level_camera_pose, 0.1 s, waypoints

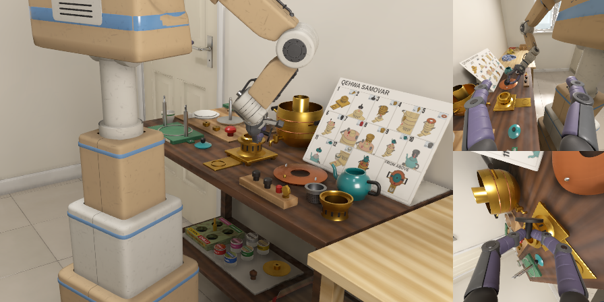R 118 491 1525, 24 56 79, -30 82 -49, 6, tips 0 -11 145, 0 11 146. L -183 248 1722, 55 15 -82, -83 -1 -56, 126, tips 0 75 146, 0 -74 147. Base. Camera 1392, 0 34 94, 100 -1 0
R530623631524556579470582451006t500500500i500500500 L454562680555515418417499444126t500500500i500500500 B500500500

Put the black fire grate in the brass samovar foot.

R529619635514548587444576467000t500519490i500471484 L454562681555515418417499444126
